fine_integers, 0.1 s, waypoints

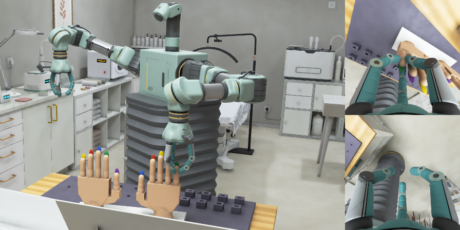R 417 -283 306, 0 1 -100, -61 -79 0, 39, tips 0 -28 146, 24 14 146, -24 14 147. L 413 543 197, 1 1 -100, 98 21 1, 12, tips 0 13 145, 11 -7 145, -13 -8 145. Base. Camera 1232 1550 653, -61 -77 -22, -79 61 4
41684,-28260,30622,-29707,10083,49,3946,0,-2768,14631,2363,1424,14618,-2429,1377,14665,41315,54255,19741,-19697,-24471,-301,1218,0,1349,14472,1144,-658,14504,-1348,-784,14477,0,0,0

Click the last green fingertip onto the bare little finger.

41753,-28293,30583,-29673,10071,223,3948,0,-2691,14627,2378,1423,14613,-2440,1383,14661,41195,54409,18281,-19676,-24432,-208,0,0,-617,13282,-1367,908,12640,1169,695,12674,-2,-6,-8
